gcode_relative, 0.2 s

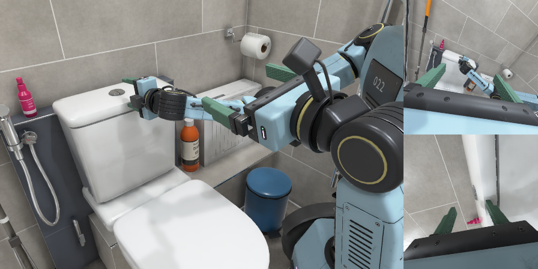R 718 -197 357, 75 -65 -13, -10 8 -99, 68. L 402 201 545, 59 -80 -7, -77 -59 23, 110. Camera 427 610 710, 8 -85 -52, -100 -9 0

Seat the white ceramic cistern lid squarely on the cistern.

T1 G91 G1 X-11.8 Y9.7 Z3.3 A1.0 B1.7 C1.1 S78.1
